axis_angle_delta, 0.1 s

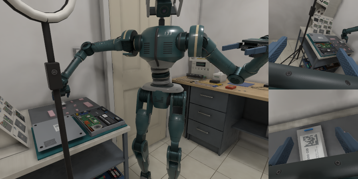R 246 -728 868, -33 -58 -74, -87 48 1, 92. L 307 372 1216, 51 -85 -15, -84 -53 11, 110. Base. Camera 1044 243 1234, -88 -38 -27, -39 92 -2

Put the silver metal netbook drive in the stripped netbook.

right position: -0.6 -2.8 -0.7; rotation: -0.61 -0.32 0.73 0.6
left position: 0.0 0.0 0.0
base: 0.0 0.0 0.0
